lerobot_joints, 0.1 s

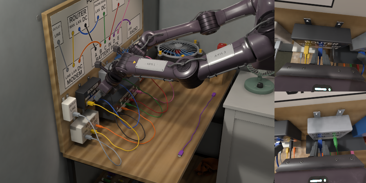R joints 59 6 -64 44 -35 -49 94, 730 -65 199, 57 -9 -82, -14 -99 1, 14. L joints 59 10 -59 40 -35 -35 73, 753 86 198, 57 -9 -81, -15 -99 0, 14. Torso joints 910. Base. Camera 166 1448 1085, 25 -83 -50, -96 -28 -1
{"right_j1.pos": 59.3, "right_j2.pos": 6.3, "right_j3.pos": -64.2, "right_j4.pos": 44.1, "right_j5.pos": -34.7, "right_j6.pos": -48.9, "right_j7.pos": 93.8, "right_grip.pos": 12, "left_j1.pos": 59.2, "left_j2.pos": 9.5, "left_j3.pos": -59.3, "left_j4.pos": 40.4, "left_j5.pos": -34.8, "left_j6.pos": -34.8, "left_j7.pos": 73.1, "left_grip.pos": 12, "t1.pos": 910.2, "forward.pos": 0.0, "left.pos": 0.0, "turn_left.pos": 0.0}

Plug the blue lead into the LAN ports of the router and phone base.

{"right_j1.pos": 60.5, "right_j2.pos": 4.4, "right_j3.pos": -64.8, "right_j4.pos": 39.5, "right_j5.pos": -32.5, "right_j6.pos": -46.7, "right_j7.pos": 91.8, "right_grip.pos": 0, "left_j1.pos": 60.8, "left_j2.pos": 6.6, "left_j3.pos": -59.5, "left_j4.pos": 34.3, "left_j5.pos": -32.7, "left_j6.pos": -32.4, "left_j7.pos": 70.8, "left_grip.pos": 0, "t1.pos": 910.3, "forward.pos": 0.0, "left.pos": 0.0, "turn_left.pos": 0.0}
